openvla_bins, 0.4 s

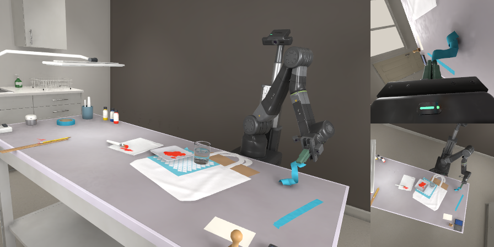R 454 152 988, -67 55 -50, 36 83 43, 2. Camera 450, 7 -97 -23

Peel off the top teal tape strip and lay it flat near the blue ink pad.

123 105 120 128 128 128 0
